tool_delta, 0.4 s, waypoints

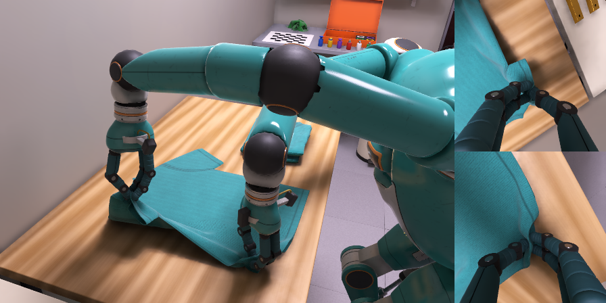R 69 554 541, 0 100 -1, 57 0 -82, 0, tips 0 -10 145, 12 7 146, -12 8 147. L -181 448 609, -7 98 -17, -80 -16 -57, 0, tips 0 6 146, 12 -5 148, -12 -6 147. Base. Camera 572, 1 50 86, 100 -2 0

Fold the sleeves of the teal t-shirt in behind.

R501500498499499504499t500516492i500489496m500487494 L500500499500500500500t500469479i500525486m500525486
